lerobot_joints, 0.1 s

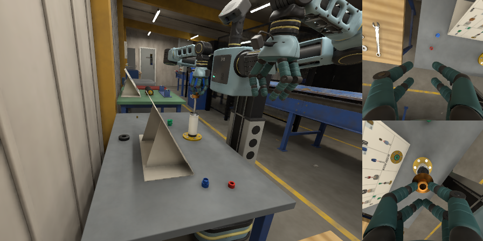R joints 93 12 -80 128 -80 97 84, 231 16 274, 0 -1 -100, -83 -55 1, 15, tips 18 -15 131, 19 16 131, -19 6 128, -19 -7 128. L joints 73 130 -54 122 -68 102 -81, 220 499 350, 1 0 -100, 20 -98 0, 36, tips 19 26 131, 19 -26 131, -19 -26 131, -19 26 131. Torso joints 705. Base. Camera 549 858 401, -25 -92 -31, -97 24 6
{"right_j1.pos": 93.5, "right_j2.pos": 11.6, "right_j3.pos": -79.7, "right_j4.pos": 127.9, "right_j5.pos": -80.0, "right_j6.pos": 97.1, "right_j7.pos": 83.8, "right_grip.pos": 13, "right_thumb_x.pos": 18.5, "right_thumb_y.pos": -15.0, "right_thumb_z.pos": 131.0, "right_index_x.pos": 18.6, "right_index_y.pos": 16.2, "right_index_z.pos": 131.1, "right_middle_x.pos": -18.6, "right_middle_y.pos": 5.8, "right_middle_z.pos": 127.8, "right_ring_x.pos": -18.6, "right_ring_y.pos": -6.7, "right_ring_z.pos": 127.7, "left_j1.pos": 73.0, "left_j2.pos": 130.0, "left_j3.pos": -54.4, "left_j4.pos": 122.3, "left_j5.pos": -68.5, "left_j6.pos": 102.2, "left_j7.pos": -80.6, "left_grip.pos": 32, "left_thumb_x.pos": 18.6, "left_thumb_y.pos": 25.9, "left_thumb_z.pos": 131.0, "left_index_x.pos": 18.6, "left_index_y.pos": -26.0, "left_index_z.pos": 130.9, "left_middle_x.pos": -18.6, "left_middle_y.pos": -26.1, "left_middle_z.pos": 130.5, "left_ring_x.pos": -18.6, "left_ring_y.pos": 26.1, "left_ring_z.pos": 130.9, "t1.pos": 705.1, "forward.pos": 0.0, "left.pos": 0.0, "turn_left.pos": 0.0}

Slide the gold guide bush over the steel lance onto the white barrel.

{"right_j1.pos": 93.0, "right_j2.pos": 11.7, "right_j3.pos": -80.6, "right_j4.pos": 128.3, "right_j5.pos": -81.0, "right_j6.pos": 96.7, "right_j7.pos": 84.0, "right_grip.pos": 0, "right_thumb_x.pos": 18.7, "right_thumb_y.pos": -5.7, "right_thumb_z.pos": 127.6, "right_index_x.pos": 15.6, "right_index_y.pos": 0.2, "right_index_z.pos": 124.1, "right_middle_x.pos": -18.6, "right_middle_y.pos": -0.1, "right_middle_z.pos": 125.0, "right_ring_x.pos": -18.6, "right_ring_y.pos": -1.8, "right_ring_z.pos": 125.6, "left_j1.pos": 73.0, "left_j2.pos": 130.0, "left_j3.pos": -54.4, "left_j4.pos": 122.3, "left_j5.pos": -68.5, "left_j6.pos": 102.2, "left_j7.pos": -80.6, "left_grip.pos": 32, "left_thumb_x.pos": 18.5, "left_thumb_y.pos": 25.9, "left_thumb_z.pos": 131.0, "left_index_x.pos": 18.6, "left_index_y.pos": -25.8, "left_index_z.pos": 130.9, "left_middle_x.pos": -18.6, "left_middle_y.pos": -26.6, "left_middle_z.pos": 130.3, "left_ring_x.pos": -18.6, "left_ring_y.pos": 25.5, "left_ring_z.pos": 130.8, "t1.pos": 705.1, "forward.pos": -0.1, "left.pos": 0.0, "turn_left.pos": 0.0}
